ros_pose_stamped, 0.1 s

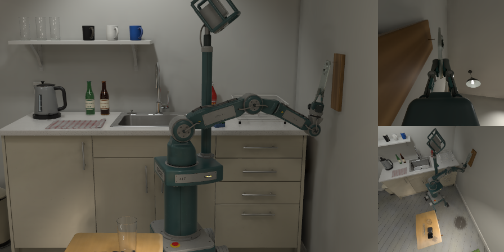R 110 707 517, 5 15 99, -27 -95 16, 6. Base. Camera 2032 -579 810, -93 29 -21, 29 96 0
pose: {position: {x: 0.1101, y: 0.7069, z: 0.5172}, orientation: {x: 0.014, y: 0.079, z: 0.987, w: 0.137}}
gripper: {position: 0.0056}
base: {forward: 0.0000, left: 0.0000, turn_left: 0.000}

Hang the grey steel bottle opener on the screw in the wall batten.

pose: {position: {x: 0.1106, y: 0.7085, z: 0.5175}, orientation: {x: 0.014, y: 0.079, z: 0.987, w: 0.137}}
gripper: {position: 0.0000}
